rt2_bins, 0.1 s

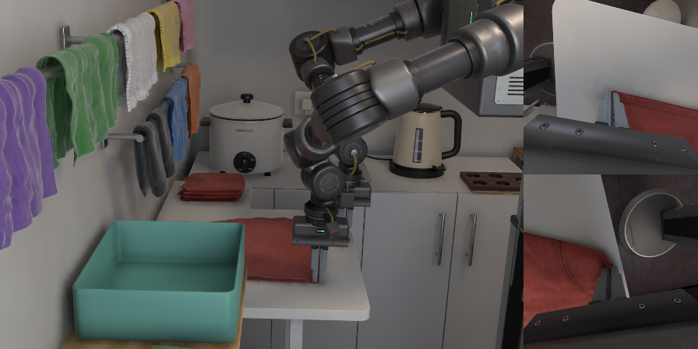R 347 -50 14, 0 0 -100, -100 4 0, 4. L 424 187 14, 0 0 -100, 100 -5 0, 2. Base. Camera 534 1519 645, 1 -95 -30, -100 -1 1

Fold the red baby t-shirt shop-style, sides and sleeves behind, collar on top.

0 127 128 130 128 128 128 242 127 128 130 128 128 128 255 128 128 128
